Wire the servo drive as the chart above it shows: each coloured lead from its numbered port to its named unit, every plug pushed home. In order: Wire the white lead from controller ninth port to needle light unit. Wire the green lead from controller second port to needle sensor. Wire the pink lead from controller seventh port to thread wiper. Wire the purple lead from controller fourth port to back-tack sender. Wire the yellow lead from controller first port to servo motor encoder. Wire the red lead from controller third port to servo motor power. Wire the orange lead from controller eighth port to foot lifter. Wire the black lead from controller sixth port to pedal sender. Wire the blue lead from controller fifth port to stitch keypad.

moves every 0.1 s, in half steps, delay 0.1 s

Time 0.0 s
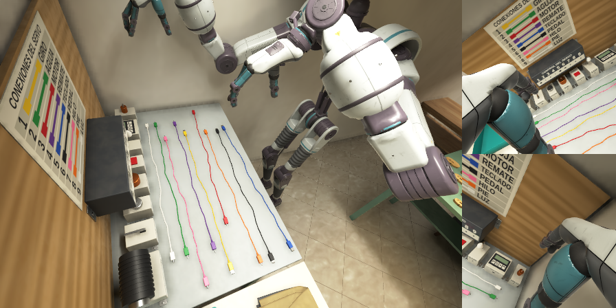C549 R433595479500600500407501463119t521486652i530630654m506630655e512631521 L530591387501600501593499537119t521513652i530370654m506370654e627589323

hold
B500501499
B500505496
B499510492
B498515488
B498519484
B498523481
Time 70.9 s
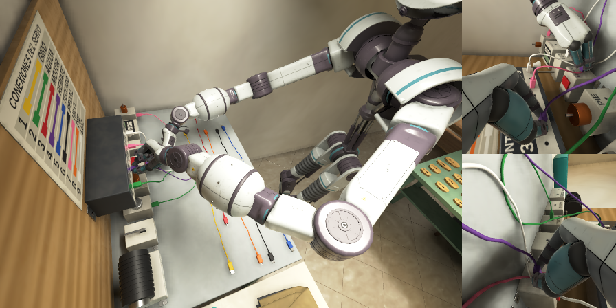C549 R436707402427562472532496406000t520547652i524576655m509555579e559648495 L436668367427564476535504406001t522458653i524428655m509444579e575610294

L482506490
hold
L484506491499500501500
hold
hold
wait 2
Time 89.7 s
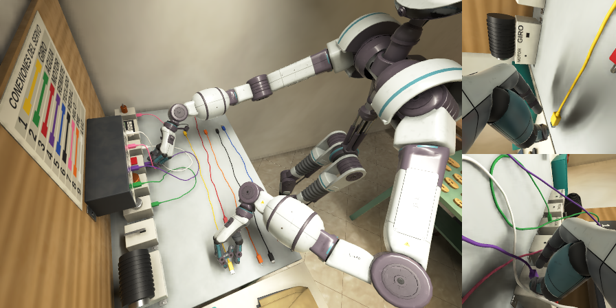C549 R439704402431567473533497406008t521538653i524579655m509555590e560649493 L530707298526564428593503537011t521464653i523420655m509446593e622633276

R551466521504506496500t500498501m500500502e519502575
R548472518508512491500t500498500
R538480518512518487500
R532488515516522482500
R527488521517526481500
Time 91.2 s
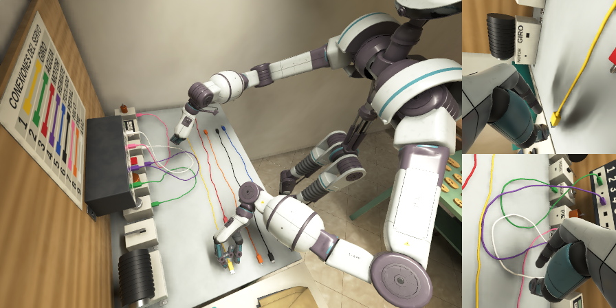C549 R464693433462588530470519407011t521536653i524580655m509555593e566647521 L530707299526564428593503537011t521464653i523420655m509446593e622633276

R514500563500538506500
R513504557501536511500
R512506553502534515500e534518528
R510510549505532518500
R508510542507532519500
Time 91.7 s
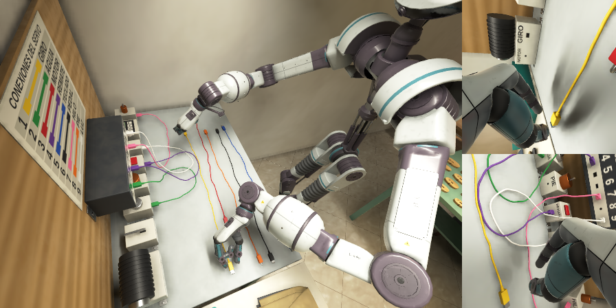C549 R467694449467585542440515421011t521536653i524580655m509555593e574652529 L530707299526564428593503537011t521464653i523420655m509446593e622633276

R509516535507532522500
R506516529508530524500
R506518521511528523500
R502522515511528523500
R502526510511526523500
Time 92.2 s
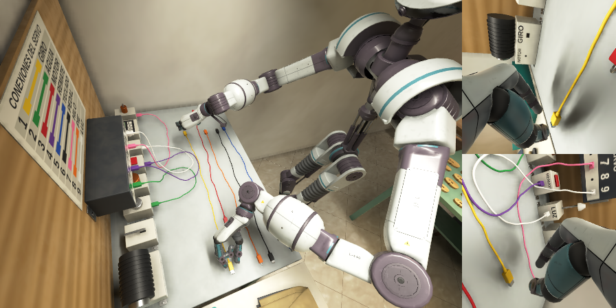C549 R469697458465575556419506441011t521536653i524580655m509555593e582659529 L530707299526564428593504537011t521464653i523420655m509446593e622633276

R502528507513524522500
R502534504511518518500
R501540501508512512500
R501536501
R500524500
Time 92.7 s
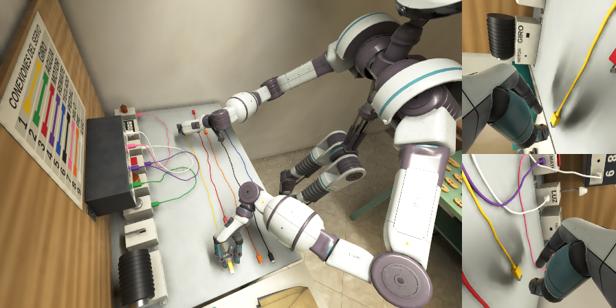C549 R469705461465565567410497456011t521536653i524580655m509555593e586666522 L530707299526564428593503537011t521464653i523420655m509446593e622633276

R499512499
R501506499
hold
hold
R500512500e496498502 L500510500500502500500
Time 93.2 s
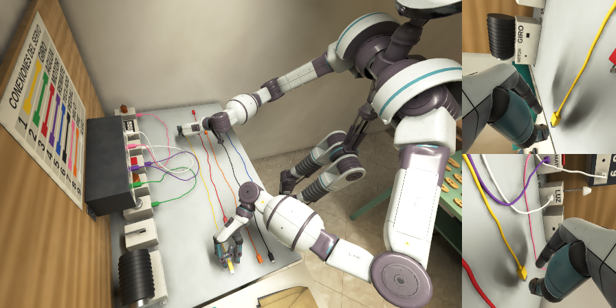C549 R469707460464565568410497456011t521536653i524580655m509555593e587667521 L530707299526564428593503537011t521464653i523420655m509446593e622633276

R500522500 L500522500500504500500
R500532500 L501532499
R500530497 L500530500
R501524499 L500524500
R501516501 L500516500
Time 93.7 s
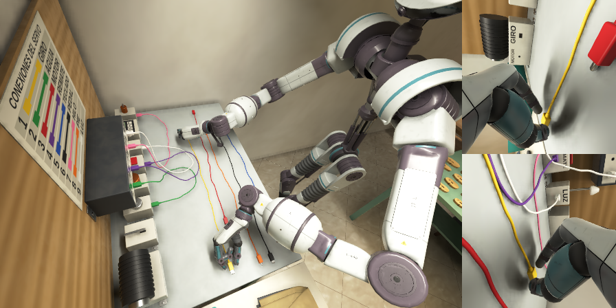C549 R469713460465565568410497456011t521536653i524580655m509555593e587668520 L530713299525564428593503536011t521464653i523420655m509446593e623635277

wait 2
R500502500
Ri499501500 L500502500t501501500
Rt501501501i500498500 Lt501499500i500502500
Rt501504500i500494500 Lt501496500i500505500
Rt501505500
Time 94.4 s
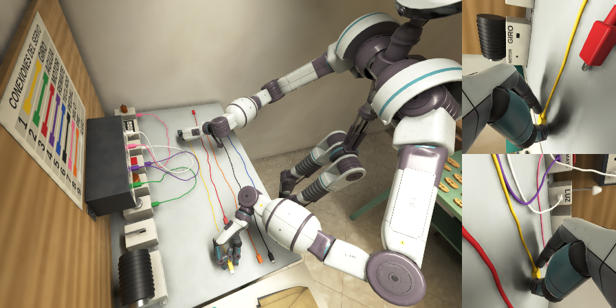C549 R469715460464565568410497456010t520537653i523579655m509555593e588668520 L530715299525564428593503536010t520463653i523420655m509446593e623636277

Rt501506500i501494500 Lt501496500i501506500
Rt501505500i501493500 Lt501496500i501507500
Rt501504500i501492499 Lt501496500i501507499
Rt501502499i501495498 Lt500496500i501508499
R499502501501500499500t501507498i501491497m500500498 Lt501499499i501506498
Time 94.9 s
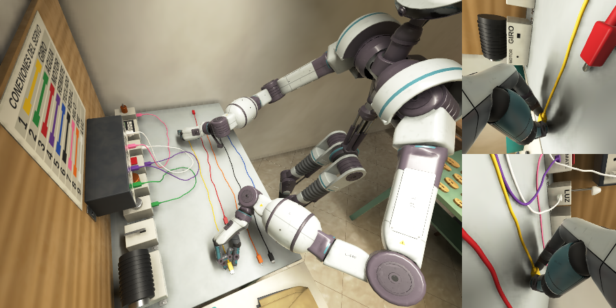C549 R469714460464565567410496456003t521541654i524574656m509555593e588668520 L530714299525564428593504535003t521459653i524425656m509446593e623636277

Rt501511496i502487495m500499496 Lt501494498i502510497m500500497
R500502500t501512497i502486496 Lt501490497i502514496m500501496
Rm500500496 Lt501489497i502514496
R501494499500500500500m500500496 L500496503m500500496
R503484497m500500496 L499486504t502489497i503515495m500500496
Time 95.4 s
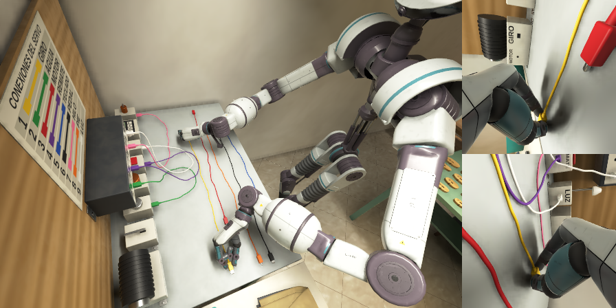C549 R469714460464564568410497456001t521543653i524574656m509554588e588668520 L530714299525564428593504535001t521458653i524427656m509446589e623636277

R504466493t502510497i502489496m500500496 L496466507500502500500i502514496m500500496
R505448486500496500500t501507498i501493498m500500496 L492450512500504500500t502492498i502510497m500500496
R510438474500488500500t502506498i501494498m500500496e488484516 L491444519500512500500t501495499i501506498m500500496
R512430462500480500500m500501497e487480523 L491444522500520500500m500500496
R513426450499472499500i501493498m500501499e484476524 L490446523500530500500m500499498
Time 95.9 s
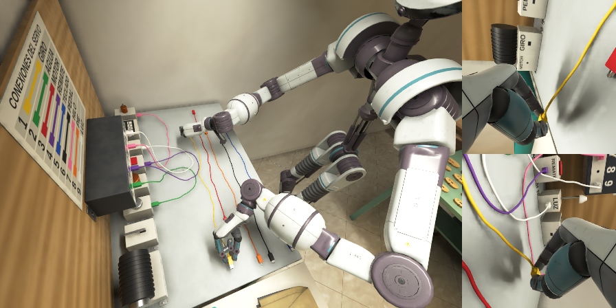C549 R471703456460564566413497451002t521542653i524573655m509554581e587667522 L528704302520564426595504530001t521459653i524427656m509446583e623633276

R513424440499468499500t501508498i501492498m500501499e481474521 L489450522500534500500
R514430430500466500500t501509498i501491498 L486458519501536499500t501493498i500508498
R512436417500464500500t502510497i502490497m500500498 L483464517501536499500t502491498i501509498m500499499
R510440410500466500500t502512497i502488496 L481470512500536500500t502490497i501510497m500499498
R507444405499466499500i502487496m500500499 L481476510500536500500t502489497i502511497
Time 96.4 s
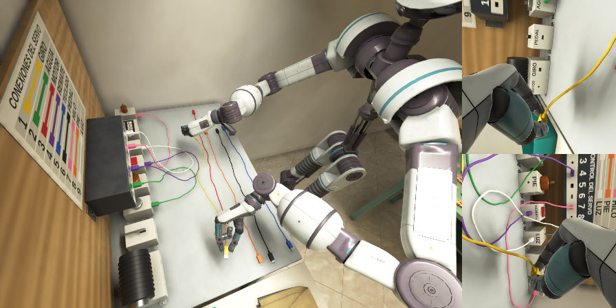C549 R473685438443564551431496427002t521542653i524573655m509555579e582661526 L523692307497564424600503499002t521459653i524427656m509445581e627622269

R507452402499468499500t502513496e460476475 L479482508501534501500t502488497i502512496
R504456399499468499500i502488496e457474470 L478484507501534501500t502487496i502513496m500500499
R502462398500468500500e458474466 L476490503500534500500
R501466397500468500500 L475494502501534499500t502488497
R498468397499470499500 L473498497503532500500
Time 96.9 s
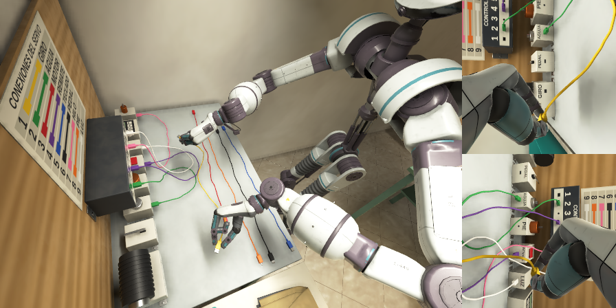C549 R474673411431564533454497411002t521542653i524573655m509555579e572655518 L516688309474564427595503469002t521458653i524428656m509444579e632612264

R497472395499470499500 L471502496503532500500
R494476396499468499500 L470506495503534500500
R491478396499466499500 L468508493501536501500
R490480397499466499500 L467510492501536501500
R487484397499466499500e455452455 L465514491501536499500
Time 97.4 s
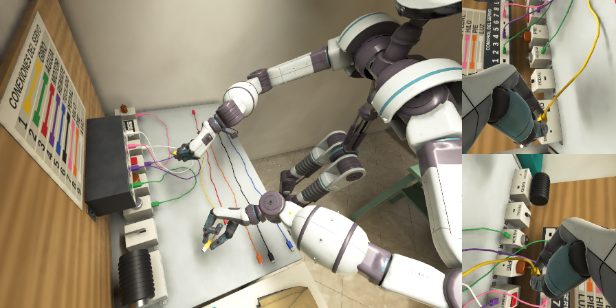C549 R473666383425565513481497402001t521542653i524573655m509555579e561648506 L508688309454564438582504443002t521459653i524428656m509444579e635605261

R483488402499464499500 L461518487501538499500
R479492406499462499500 L459520485501540501500
R475500416499462499500 L459524483501540501500
R469502427499462499500 L458526481501540499500
R464506441499462499500 L456528480501538499500
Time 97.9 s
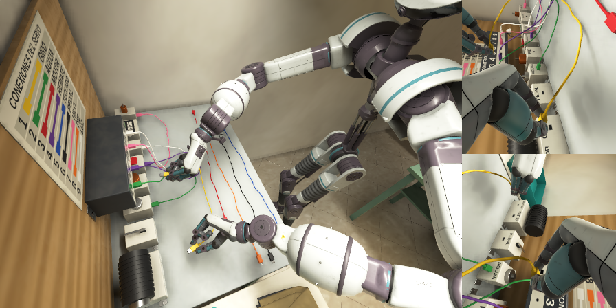C549 R468664358425565489512497401001t521542653i524573655m509555579e550634493 L497693306437564457558503419002t521459653i524428656m509444579e635603261

R459508456499464499500e468438464 L455530479503536500500
R455512466499472499500e481462459 L455534479503528500500
R454514473499482499500e489478453 L453532480500518500500
R455512479t503512497e494488452 L456534483t502489497i502510497
R458510484e499496456 L459532485500504500500t502493498i501507498
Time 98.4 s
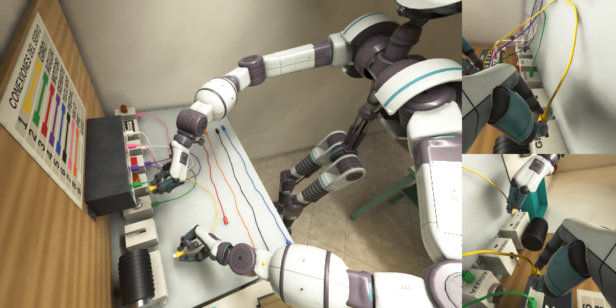C549 R458667347430565471535496406001t521542653i524573655m509555579e543622483 L485701302428564474537504407002t521459653i524428656m509444579e625604263

R471510490t503511497i502489496e502502467 L472526489i501506498m500500501
R483508493t503512497i502488496e502502480 L481516491t501494498
R491500498t502509498i501491498e501498490 L490504496500498500500i501506498m500501502
R499502499t502506499i500494499e501500496
Rm500500501
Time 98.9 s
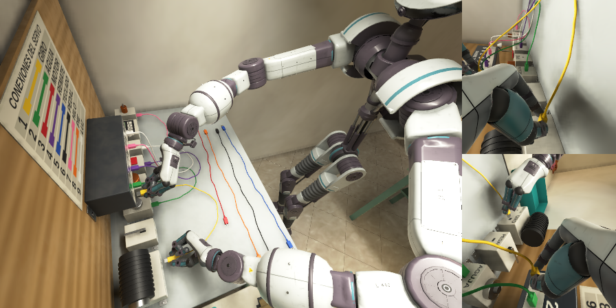C549 R452668344430565471535496407002t522542653i524573656m509555579e543621475 L479706300428565475536504407002t521459653i524427655m509445580e619608266

Rm500500502
Rt501506498
hold
L500500497
hold
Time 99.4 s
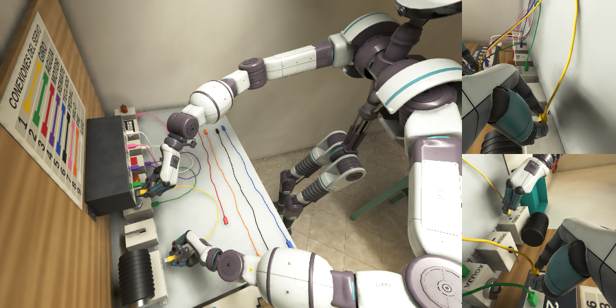C549 R452669344430565471535496406003t522542653i524573656m509555581e543621475 L480706300428565475536504407002t521459653i524427655m509445581e619608266

hold
L500502500
hold
hold
R499500499500498500500
R496498499500496500500 L497500500503500500500
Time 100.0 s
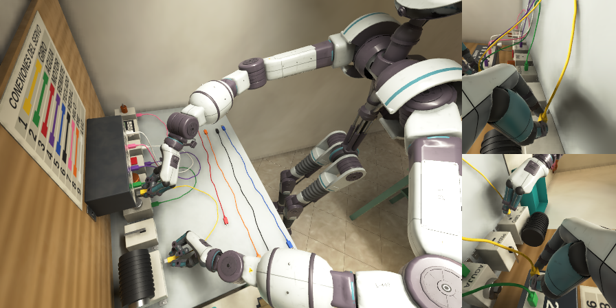C549 R452669344430565471535496406003t522541653i524573656m509555581e543621475 L479706300428565475536504407002t521459653i524427655m509445581e619608266

R496498499501496499500 L493500499
R494498498501496499500 L493500499503500500500
R491500495 L491498498
R490502496 L491500495501500501500
R491500495 L488500495
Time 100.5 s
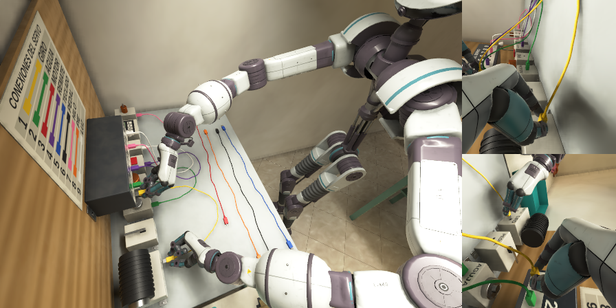C549 R450668344431566469538496408003t522541653i524573656m509555581e543621472 L478706299428565476536506407002t521459653i524427655m509445581e618608267

R490498496 L490500496
hold
Rt499506498i501493497m500500501 Lt501493498m500500501
Rt499508498i501491497m499500500 Lt501492498i501507498m500499500
Rt499509498m500500499 Lt501490498i501509498m500499499
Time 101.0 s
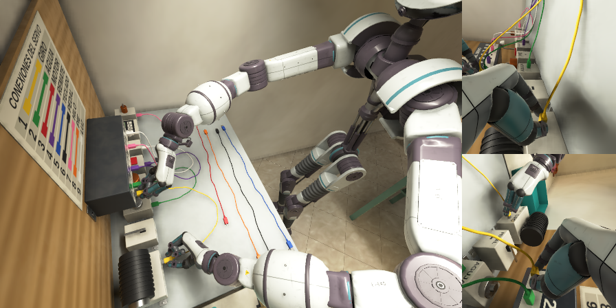C549 R449668343431566469538496408002t522541653i524573656m509555581e543621470 L476705299428565476536506407002t522459653i524427655m509445581e617608267

Rt500511497i502490497m500500498 Lt501490497i501510497m500499498
R496502499t500512497i502489497 Lt501489497i501512497
Rt501516495i503484494 L497504497500502500500t502484495i503517494
R496504499499498504500t502524491i504475490 L496504496500506503500t502476491i504524490
R493506499496498507500t502525490i504474489 L494506495499508507500t503474490i505526489
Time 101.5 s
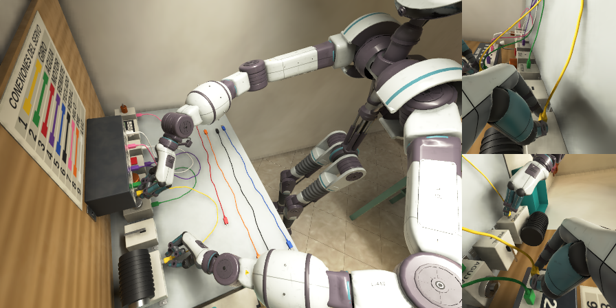C549 R449668343431566469538496408002t522542653i524573655m509555579e543621470 L476706299428565477536506407002t522458653i524427656m509444579e617608267

R490508499495498506500 L493506493499506507500e509528505
R489504498496498504500t502525491 L490506494t502475491m500500499
R490506496 L488506495i500526489
R488506495 L487506497
R486506495e498490487 L484506494
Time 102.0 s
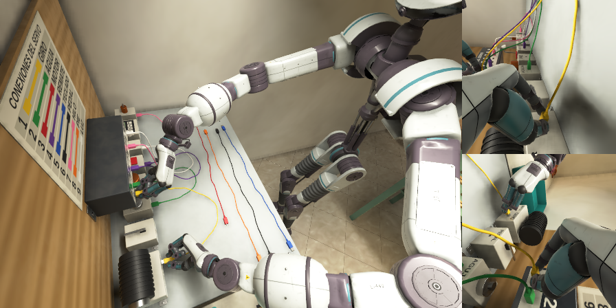C549 R448668343429562466540496408001t522543653i524572655m509555579e545623470 L476706298424562479532508406001t524457653i528428656m509444579e618612268

R484506494e497486489 L483506493
R481506494e495486488 L483506493
R481510494e496488486 L481508491
R480508493e496488486 L478506491
R480508493e499490486 L478506491
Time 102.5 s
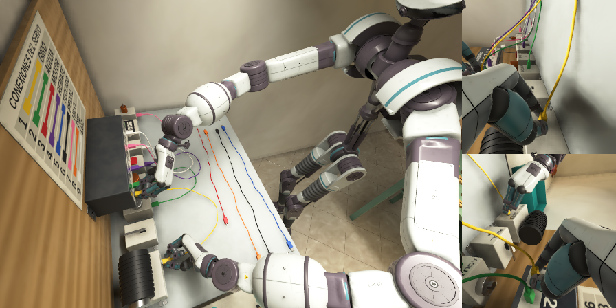C549 R447668342429562466540496408001t522543653i524572655m509555579e543620469 L475706298424562479532507405001t522457653i524428655m509444579e617613269

Re499496489 L485508492500500500500
L484508494
hold
hold
R490508496t501517495i503483494 L488508495t501484495i503518494
R491506498t500504499i500496499 L493506496t500496499i500504499
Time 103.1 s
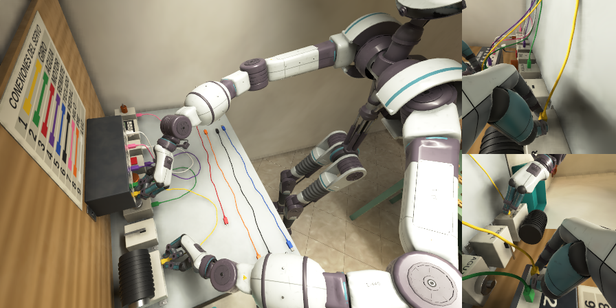C549 R447668342429562466540496408001t522543653i524572655m509555579e543619468 L474706298424562480532508405001t522457653i524428655m509444579e616613269

R496506499t500499500i500501500 L497506497t500501500i499500500
R499506501 L500506500i499500500
Rt500499500 L500504500t500501500i500500499
R499502501t501499500i500500499 L501500501i501500500
R509496505t501496500i499502499 L510492504t500503500i500497500
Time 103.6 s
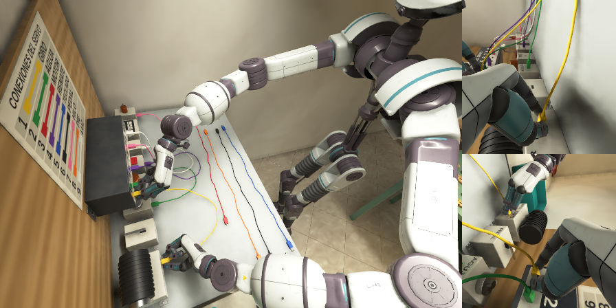C549 R447669342429562466540496408003t522541653i524574655m509555579e543619470 L474707298424562480532508405004t522460653i524426656m509444579e617613268

R522486511 L523484507t501503500i500497500
R539472519t502496500 L542470513
R551462527499502501500t502495500i500503500m500500501 L555462519500498500500t501500500i500500499
R550470531496508504500t500497500i500504500m500499506e490468577 L552466520500494500500t499502500i499496500m500502504
R544482531492512506500t499499501i500504501m500499505e499486571 L544478520500490500500m500501504
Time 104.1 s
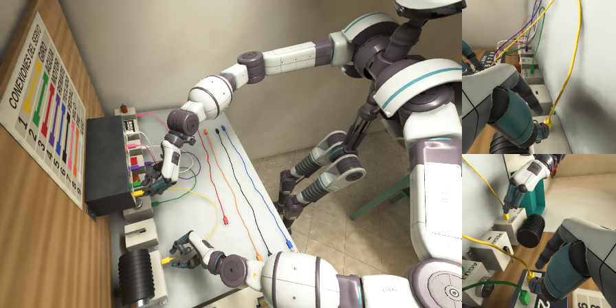C549 R454664346428561467539496408009t523537653i524577654m509555579e541615481 L482701300424562479532507406008t523462653i524423655m509444579e624608265

R536498529489514506500m500499509e519540560 L532490518501486499500i499497500m500501509
R526502528488516508500e538590544 L525492514500484500500m500500506
R520504529486518509500m500500506e552614532 L519494514500482500500m500500504
R518504540487522512500t499500500e563620532 L522494517500480500500m500500503
R522506554487526515500m500500503e577622531 L524490521501476501500
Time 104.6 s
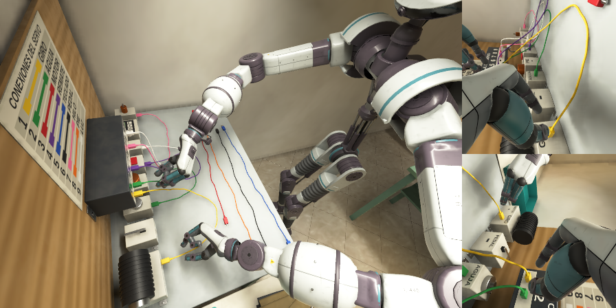C549 R462662354421554472527489404011t522536654i524581655m509554590e546627495 L491698304428563469544507411011t522464653i523419655m509446587e634609263

R523512571487530518500e595634531 L528492525500474500500m500500503
R522514587486530519500e613640526 L531492528500474500500m499500503
R522522599487532518500e625636522 L532494531500472500500
R518522607490532518500e627620516 L529492531500472500500m500500502
R518522607494532516500e624604508 L529492531499474499500
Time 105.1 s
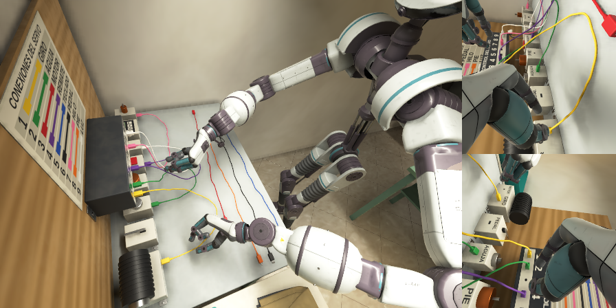C549 R467664373410541487505480402011t521536654i524581655m509554593e570658503 L499696310437564455563508423011t522464653i523419655m508446591e642617264

R514526608497530513500e617586507 L527494530499476499500m500500501
R512526607496528510500 L526496531500476500500
R511528608496526510500 L523496528499476501500
R511526608498526509500 L523498531499476499500
R509528607499526507500 L522498530499478499500
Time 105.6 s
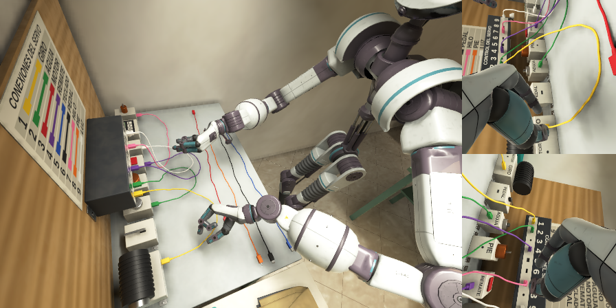C549 R471669401405531507485474405011t521536654i524581655m509554593e597678508 L506694317449564442579507439011t522464653i523419655m508446593e643626268

R508526606500526506500 L519496530500478500500
R508528606500526503500 L519500527499478499500
R506528607500526500500 L519498527499478499500
R506528607501524499500 L517498529499478499500
R505530606501524499500 L519500530500478500500
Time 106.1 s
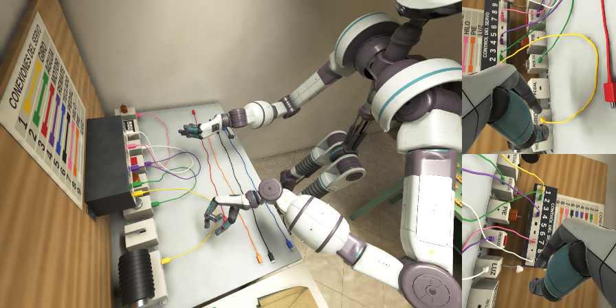C549 R473675430408529526466472410011t521536654i524581655m509554593e617686510 L512694323462564433589506455011t522464653i523419655m508446593e641637274

R505528606500526497500 L517502529499478499500
R503530605500526494500 L517502526499478499500e481548537
R502528606501526493500 L516502527499478499500e478546540
R502532606501526490500 L514504529499478499500
R501528605499526489500 L514502529499476499500
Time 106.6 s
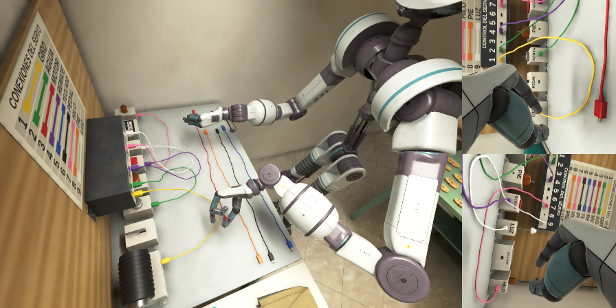C549 R475682458416532545447474419011t521536654i524581655m509554593e629689512 L518694330476565427596505473011t522464653i523419655m508446593e638649283

R501534605496526486500e512500511 L514506526499474499500
R499532603496528483500e502500507 L511508526500474500500
R499532601495532482500e494500500 L511512526500472500500
R497532597494532479500e488500492 L510512525499470499500
R497532588492532476500e479498484 L508514521499470499500
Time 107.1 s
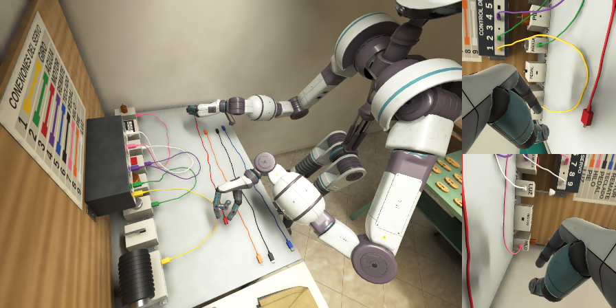C549 R475690486434543562426480435011t521536654i524581655m509554593e632689515 L522695337494565424600505496011t522464653i523419655m508446593e633662296

R496530568489532477500e472500475 L505516518500470497500
R495530551487530478500 L504520514500470497500
R495532539487530478500 L501524511499472499500
R495530530488526481500i499500500e461496471 L499524507499476499500
R496536520491518484500e471494490 L500534506499484499500
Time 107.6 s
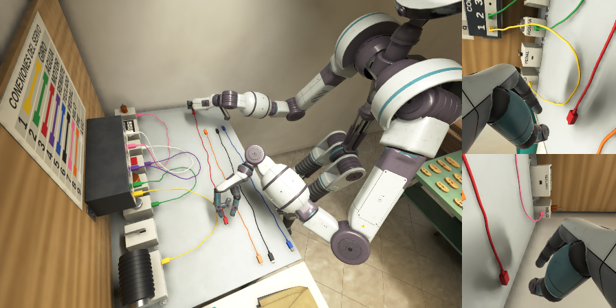C549 R475699504462559571409491459011t521536654i524581655m509554593e625689509 L525700341515565425597504522011t522464653i523419655m508446593e627672310

R498538511495512490500e483496498 L502536504499490499500
R500534506e497500497 L500532503500496500500
R500518500 L499518501
R500506500 L500510500
R501504499
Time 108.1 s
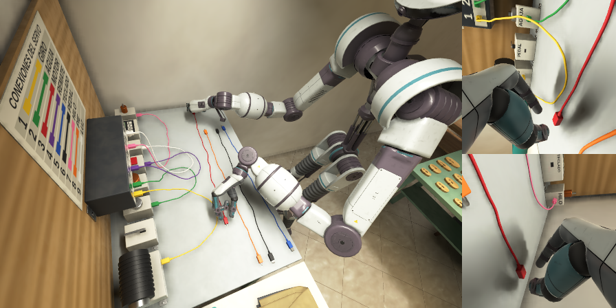C549 R475707508474564572405497468011t521536654i523581655m509554593e621688507 L525707342522564427595503531011t522464653i523419655m508446593e626675316

hold
hold
hold
R500510500 L500510500500502500500
R499522499 L501522501500504500500
R500532497499500499500 L501530501
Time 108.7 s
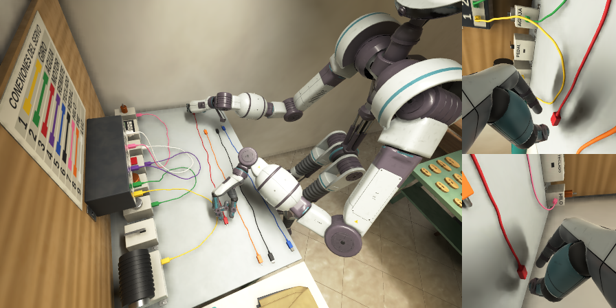C549 R475708507474564572405497468011t521536654i523581655m509554593e621688507 L526708342521564427595503530011t522464653i523419655m508446593e626675316

R500532497 L500530500500502500500
R500524500 L500526500
R500516500 L501518501
hold
hold
